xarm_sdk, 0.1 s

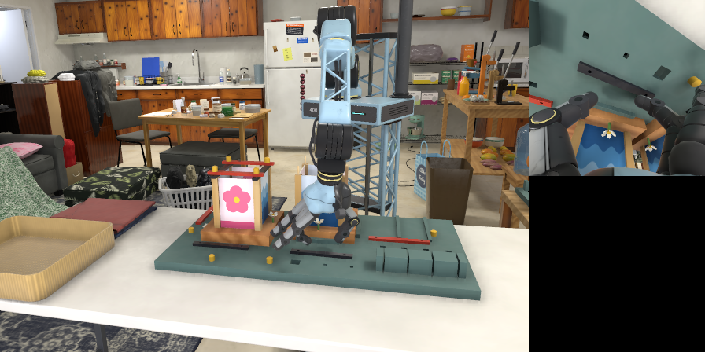R 757 388 66, -14 -19 -97, 77 -64 2, 61, tips 0 -44 170, 30 125 157, 0 40 170, -30 121 160. Base. Camera 1642 988 542, -71 -64 -27, -66 75 -3
arm.set_servo_cartesian([757.4, 387.8, 66.3, 179.0, 13.7, 50.2])
arm.set_gripper_position(338)
arm.move_thumb(0.0, -44.0, 170.2)
arm.move_index(30.3, 124.9, 156.6)
arm.move_middle(0.0, 39.9, 170.3)
arm.move_ring(-30.3, 121.0, 160.3)
base.move(0.0, 0.0, 0.0)

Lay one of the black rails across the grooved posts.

arm.set_servo_cartesian([759.3, 391.3, 67.9, 178.1, 9.9, 66.6])
arm.set_gripper_position(243)
arm.move_thumb(0.0, -33.0, 158.2)
arm.move_index(30.3, 125.6, 156.6)
arm.move_middle(0.0, 30.9, 160.3)
arm.move_ring(-30.3, 124.8, 156.6)
base.move(0.1, 0.0, 0.0)
